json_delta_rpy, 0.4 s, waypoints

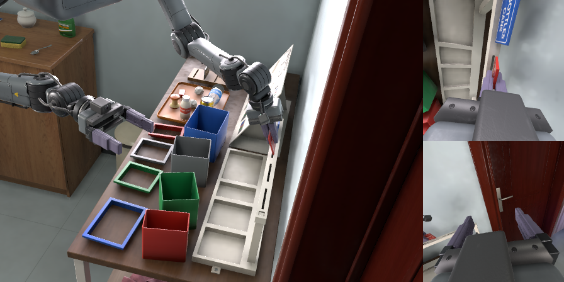R 438 -246 1194, 100 0 -4, 0 -100 0, 94. L 596 184 1024, 32 22 -92, 87 33 37, 9. Base. Camera 994 -856 1797, -40 70 -59, 83 56 9

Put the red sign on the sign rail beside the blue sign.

{"right": {"position": {"x": 0.0, "y": 0.4, "z": 0.0}}, "left": {"position": {"x": 0.3, "y": 0.2, "z": -10.3}, "rotation": {"roll": -0.5, "pitch": 0.1, "yaw": 0.0}, "grip": 0.00}, "base": {"forward": 0.6, "left": 0.3, "turn_left": 0.0}}
